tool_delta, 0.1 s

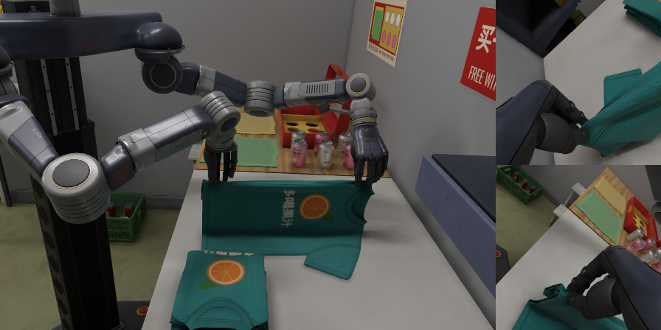R -68 455 882, 0 100 0, -3 0 100, 0, tips 15 36 125, 22 49 125, 7 51 126, -13 47 121, -28 49 110. L 299 454 894, 5 100 0, -3 0 100, 0, tips 15 -36 125, 21 -52 126, 2 -49 126, -12 -47 122, -28 -49 110. Base. Camera 1420, 2 42 91, 100 -4 0

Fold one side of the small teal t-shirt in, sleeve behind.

R500501510501500500500t505541477i496477488m497486492r500501500l500500500 L501501510501500501500t505457476i497526487m504512493r500500500l501499500 B500500500
